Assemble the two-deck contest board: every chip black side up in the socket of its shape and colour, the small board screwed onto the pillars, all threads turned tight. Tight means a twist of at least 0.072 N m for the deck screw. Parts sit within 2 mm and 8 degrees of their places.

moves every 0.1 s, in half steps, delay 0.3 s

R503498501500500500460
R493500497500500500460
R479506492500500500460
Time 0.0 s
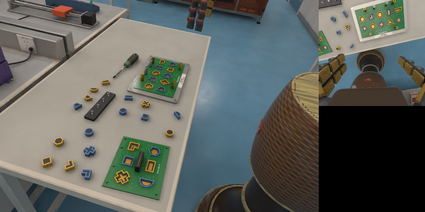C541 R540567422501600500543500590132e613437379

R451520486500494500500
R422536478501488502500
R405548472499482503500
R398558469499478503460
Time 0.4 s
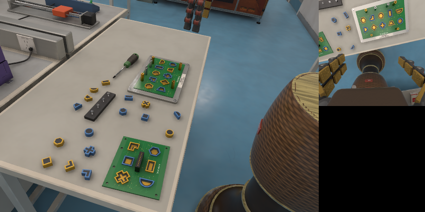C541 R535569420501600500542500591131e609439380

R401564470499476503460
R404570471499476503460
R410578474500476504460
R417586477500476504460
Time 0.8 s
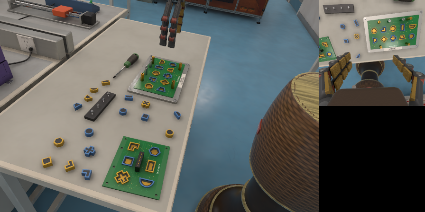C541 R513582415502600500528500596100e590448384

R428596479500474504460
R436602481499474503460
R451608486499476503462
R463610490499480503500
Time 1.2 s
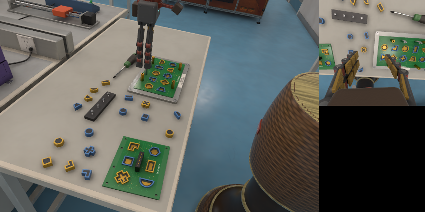C541 R495600409501600500511500599063e570462385

R480596494500486504500
R492570498500492504500
R500538500
hold
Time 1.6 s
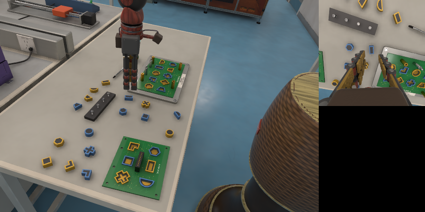C541 R486623407502600500496500600027e557478387

hold
hold
hold
R501498502
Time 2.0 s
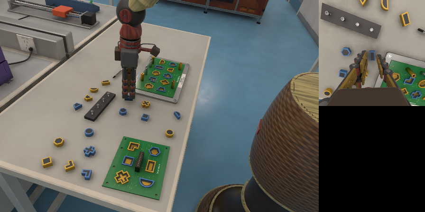C541 R486629406500600500495500600025e555481387

hold
R504494502
hold
hold
hold
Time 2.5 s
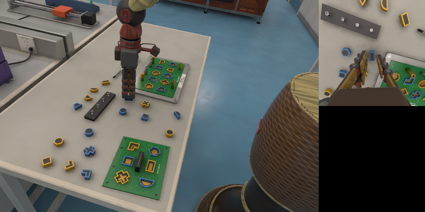C541 R486629407500600500495500600025e555481388

R503500501
R503510501500502500500
R503518501500504500500
R503518501
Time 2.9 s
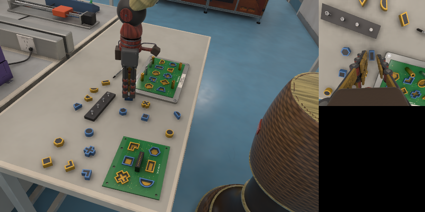C541 R486628407500600500495500600025e555481388

R503512501500502500482
R503504501
hold
R501496502
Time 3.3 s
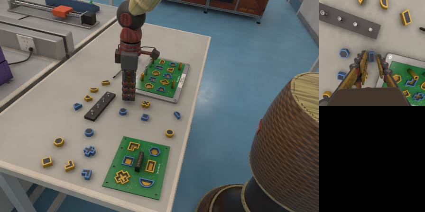C541 R486632407500600500497500600025e553484388

hold
hold
hold
hold
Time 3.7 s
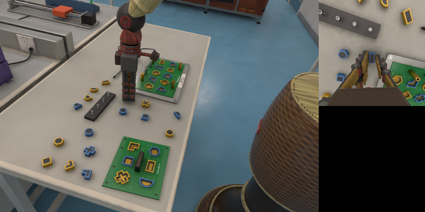C541 R486633407501600500497500600016e553484388

R504494502
R506478506
R508456514500502500500
R522436538500506500500
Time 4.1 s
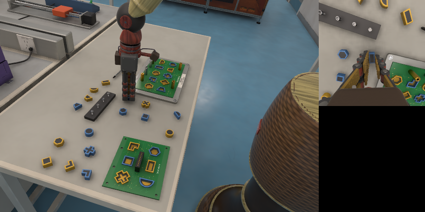C541 R486633407501600500497500600015e553484388

R537428567499512498500
R547436591497514499500
R554454605499516498500
R557472613502516499500
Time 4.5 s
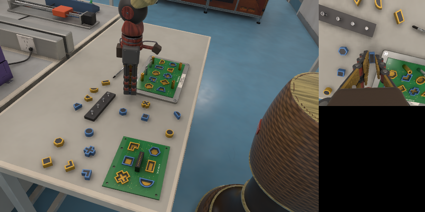C541 R489624412500600500500500600015e560476391

R558484615502518499500
R559496614502518499500
R558508612502516499500
R554528605502514499500
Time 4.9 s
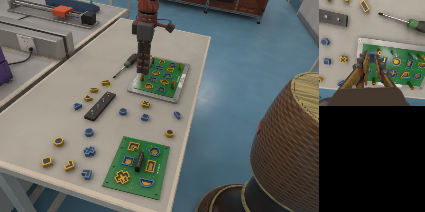C541 R500615434500600499512501599015e568472402

R548542592502512499500
R533548560502508499500
R516540530503504501500
R506524506
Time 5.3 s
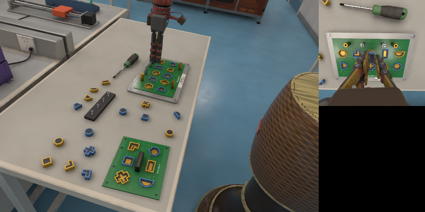C541 R511619457501600499523501597015e572477415

hold
R501496497
hold
hold
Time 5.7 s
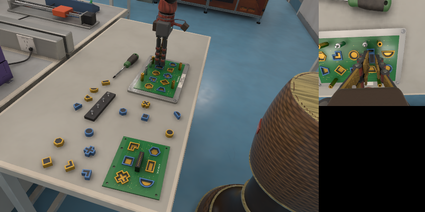C541 R514627463501600499526500597015e571480419

hold
R501496497
hold
hold
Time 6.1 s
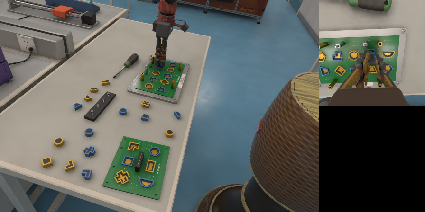C541 R514627463501600500526500597015e571481419

hold
R500502496
R500506496
R500506496
R501504497
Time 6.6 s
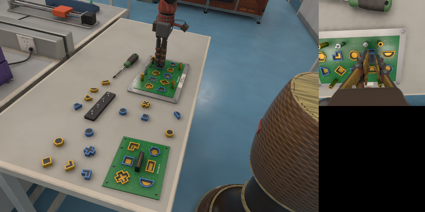C541 R514627463501600500526500597015e571481418

R502508499
R502512499
hold
hold
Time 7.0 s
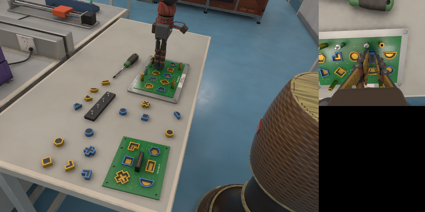C541 R514629463501600500526500597015e570482419

R502502499500502500510
R502502499500502500508
R502502499500500500500
hold
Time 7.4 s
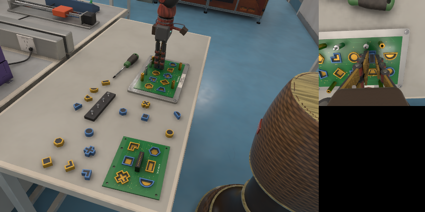C541 R514630463500600500526500597015e570483419

hold
hold
hold
hold
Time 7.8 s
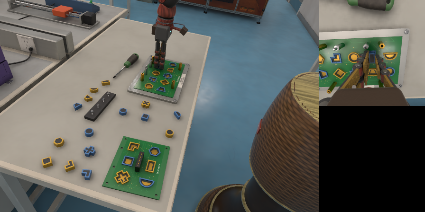C541 R514630463501600500526500597018e570483419

hold
hold
R502484496
R500468496500500500506
R485446483
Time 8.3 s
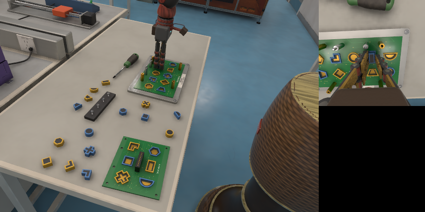C541 R514630463501600500526500597022e570483419

R468438464500504500500
R440446438500508500500
R421464419500514500500
R408478409500518500500
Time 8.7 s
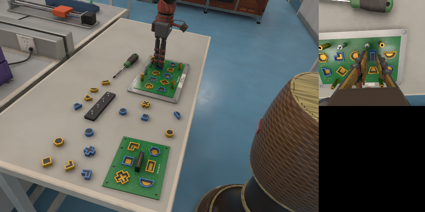C541 R511623461500600500526500596026e571477415

R407486407500518500500
R409492408498518501500
R409496408498518501500
R409500408498518501500
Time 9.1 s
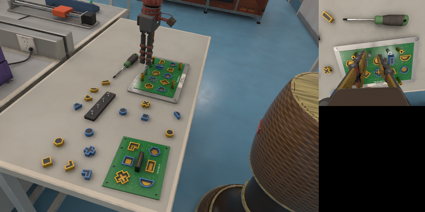C541 R494616444501600500537499593029e563478404

R410506410498518501500
R410512410499518503500
R412518411499518503500
R416528415499516503500
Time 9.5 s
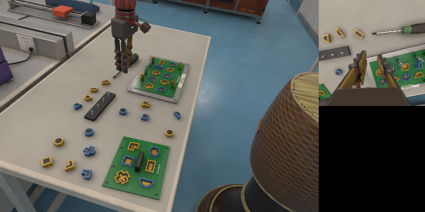C541 R475617424502600500549499587029e552485394

R426536426498512501500
R449540449498508501500
R473536472
R493520493
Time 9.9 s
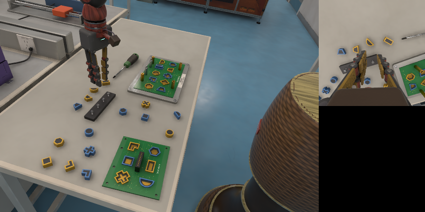C541 R456622406502600500559499581029e541498385

hold
hold
hold
hold
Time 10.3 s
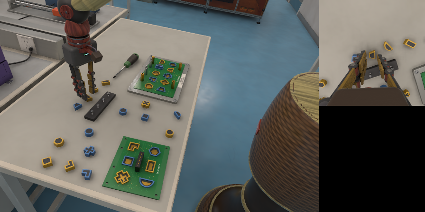C541 R450629400502600500561499579029e539504383

hold
hold
R504494502
hold
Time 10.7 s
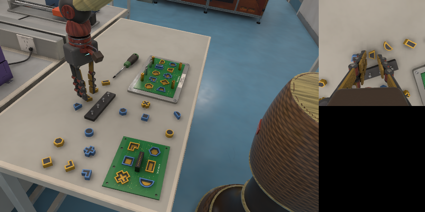C541 R450629400501600500561499579029e539504383

hold
hold
R503510501
R503520501499498503500
R503522501
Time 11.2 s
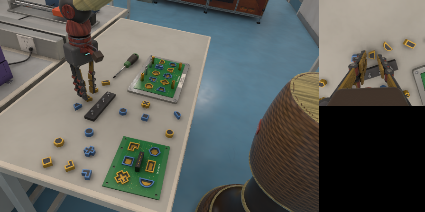C541 R450628401501600500561499579029e539504384

R501510502501500502480
R503502501
hold
hold
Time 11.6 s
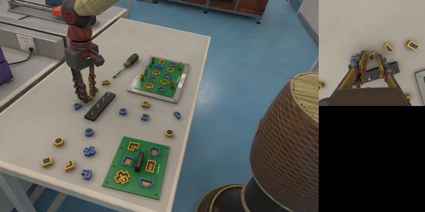C541 R450633401500600500560500580029e538506384

hold
hold
hold
hold
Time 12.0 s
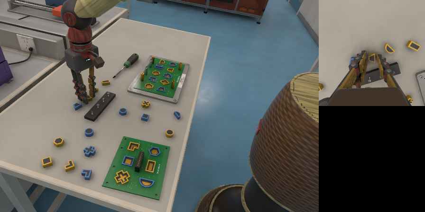C541 R450633401500600500561500580022e538506384

hold
hold
R504494502
R511478507
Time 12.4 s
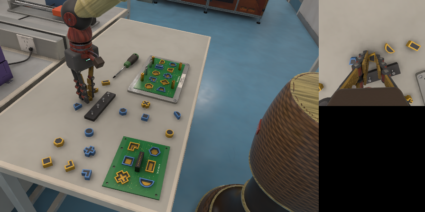C541 R450633401500600500561500580018e538507384

R521460515500504500500
R548446536498516501500
R576444557499530498500
R595452573499542498500
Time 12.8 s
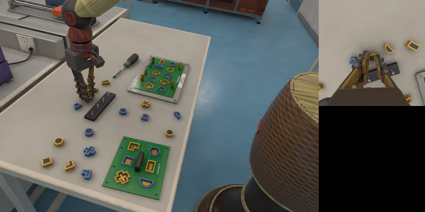C541 R451631402500600500561500579018e540502384

R601462578499548498500
R604474579499550498500
R604480579501552497500
R605486581501552497500
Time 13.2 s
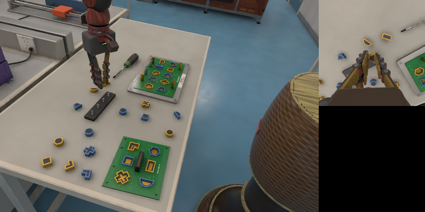C541 R467621414500600500578501563018e551486391

R606488582501550497500
R608492581499550498500
R608496581500552500500
R608504581501552497500
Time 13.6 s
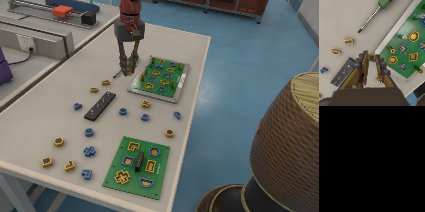C541 R488617430500600499595500530018e562477400

R605508581501548497500
R598520578501540497500
R588530570502532499500
R559538546502518499500
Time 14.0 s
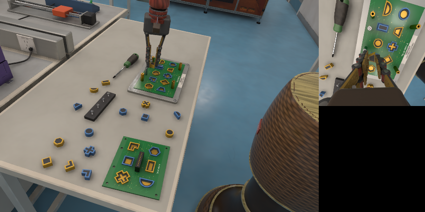C541 R510618447500600499600500493018e573472409

R531538519
R508522505
R502506499
hold
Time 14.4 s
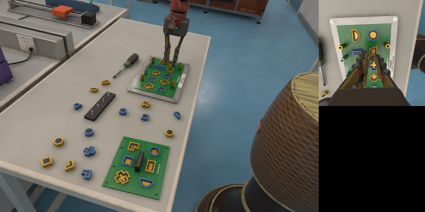C541 R526624459500600498597500474018e577475417

hold
hold
hold
R499496498
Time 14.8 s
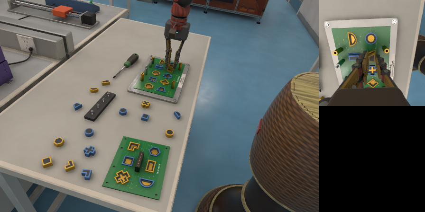C541 R526627460500600499597499474018e577475417

hold
R501496497
hold
hold
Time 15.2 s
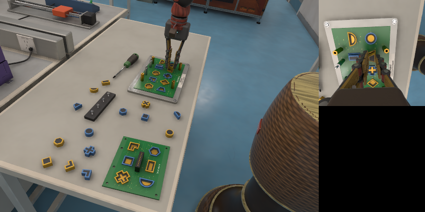C541 R526627460500600499597499474018e577476417

hold
R501502497
R501508497500502500500
R501514497
R502514499
R502508499
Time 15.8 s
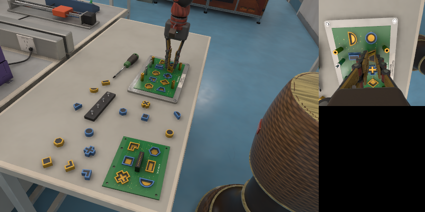C541 R526627459500600499597499474018e577476417

hold
hold
R502502496500500500510
R502502496500500500508
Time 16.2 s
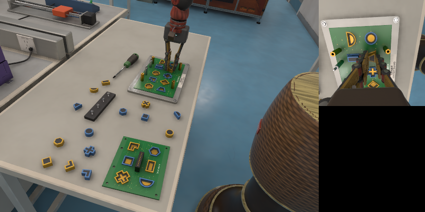C541 R526630459501600499596499474018e576478418

hold
hold
hold
R502498499
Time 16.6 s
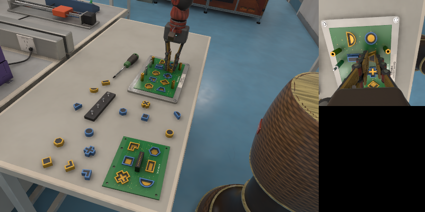C541 R526630459501600500596499473019e576478418

hold
hold
R502484499
R499470494500500500514
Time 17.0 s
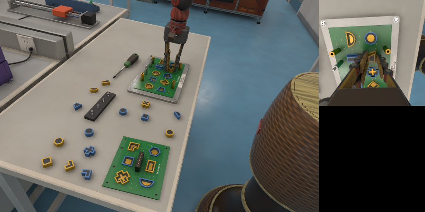C541 R526630459501600499596499474026e576478418

R485462469
R471466438
R455474410
R445482393
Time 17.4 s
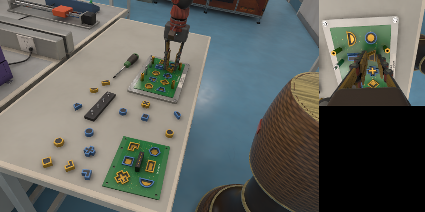C541 R525627459500600499596499473026e577475415

R442488385
R443490387498502501500
R444492389
R444494389498502501500
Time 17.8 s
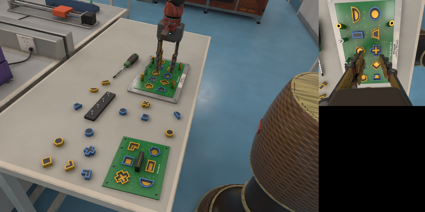C541 R515622439501600500596499474040e572471403

R443496387
R443496387498502501500
R444498389
R444498391
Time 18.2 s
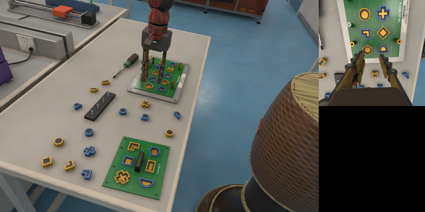C541 R503621416501600500596499472040e565471390

R443498390498502501500
R443500390
R444502389
R445504390497502502500
